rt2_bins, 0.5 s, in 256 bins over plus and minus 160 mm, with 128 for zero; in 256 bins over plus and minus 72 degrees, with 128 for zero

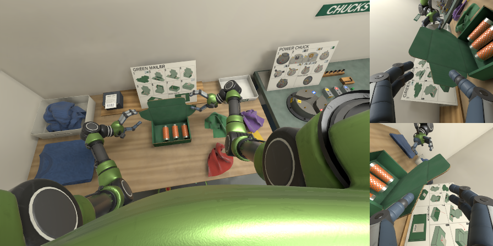R 564 -163 1034, 28 95 -13, 51 -3 86, 70, tips 0 -44 145, 12 43 146, -12 43 147. L 525 173 1028, 44 -89 -10, -29 -3 -96, 70, tips 0 44 145, 12 -43 147, -12 -43 147. Base. Camera 94 -14 1785, 41 -9 -91, -21 -98 0

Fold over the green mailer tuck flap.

0 128 165 129 127 119 127 112 128 127 128 128 128 128 128 128 128 172 151 108 129 116 115 113 128 128 128 128 128 128 128 128 128 128 128 128
